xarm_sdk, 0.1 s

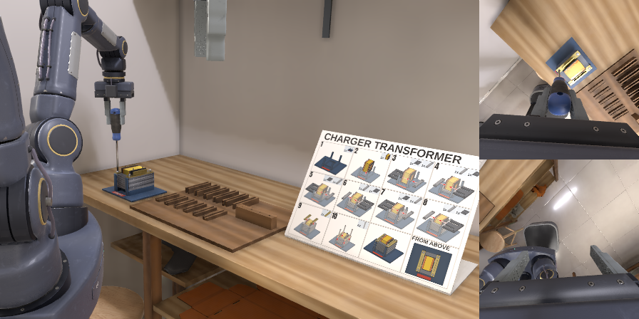R 346 -279 481, 0 0 -100, 0 -100 0, 110. L 184 613 239, 0 -1 -100, 98 -21 1, 31. Base. Camera 260 -889 493, 20 95 -25, 98 -20 3
right.set_servo_cartesian([345.7, -279.5, 481.3, -180.0, 0.1, 0.0])
right.set_gripper_position(850)
left.set_servo_cartesian([183.5, 612.6, 238.5, 179.7, 0.8, 78.2])
left.set_gripper_position(243)
base.move(0.0, 0.0, 0.0)

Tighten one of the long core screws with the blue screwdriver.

right.set_servo_cartesian([345.6, -279.3, 481.4, -180.0, 0.0, 0.0])
left.set_servo_cartesian([183.3, 612.9, 235.9, 179.7, 0.9, 48.3])
left.set_gripper_position(171)
